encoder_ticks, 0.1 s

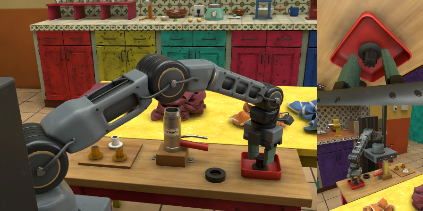R joints 50 62 53 0 65 -12, 457 -471 45, 1 0 -100, -62 -79 0, 40. Torso joints 460. Base. Camera -501 -379 564, 91 20 -35, 20 -98 -3
2616,2752,2647,2049,2788,1915,40,460,0,0,2048

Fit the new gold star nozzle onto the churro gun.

2613,2681,2691,2049,2815,1909,40,460,0,0,2048
